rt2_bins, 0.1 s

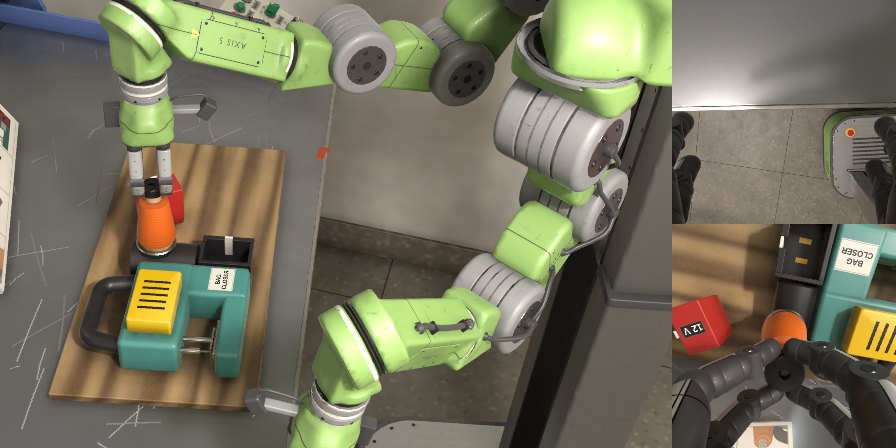R 572 50 177, 0 0 -100, -21 98 0, 1, tips 19 -9 146, 18 8 146, -18 8 145, -18 -8 146. L 339 449 87, 20 0 -98, -8 -100 -1, 126, tips 18 74 147, 18 -74 147, -18 -74 147, -18 74 147. Base. Camera 339 1061 1008, -2 -75 -66, -100 -3 6

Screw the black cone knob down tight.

0 128 128 129 128 128 84 249 128 128 128 128 128 128 128 128 128 128 128 128 128 128 128 128 128 128 0 128 128 128 128 128 128 128 128 128 128 128 128 128 128 128
